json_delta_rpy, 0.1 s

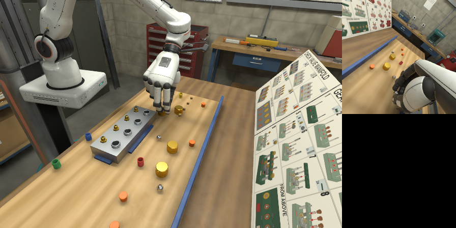R 608 -173 92, 1 0 -100, -22 -97 0, 6, tips 21 53 176, 34 81 178, 9 79 177, -14 60 79, -31 60 72. Base. Camera 694 -722 454, -10 81 -58, 99 16 6

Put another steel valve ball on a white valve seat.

{"arm": {"position": {"x": -17.2, "y": -12.5, "z": -0.6}, "grip": 0.00}}
